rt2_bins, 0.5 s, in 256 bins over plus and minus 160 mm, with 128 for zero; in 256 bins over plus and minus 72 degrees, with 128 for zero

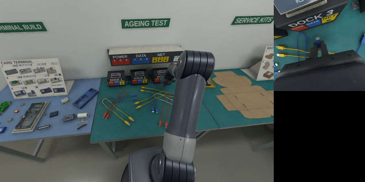R 627 -151 50, 34 0 -94, 1 -100 1, 13. Base. Head -6 47. Camera 21 145 654, 68 -7 -73, -10 -99 0

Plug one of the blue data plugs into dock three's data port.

0 136 129 126 129 127 128 255 128 128 128 128 128
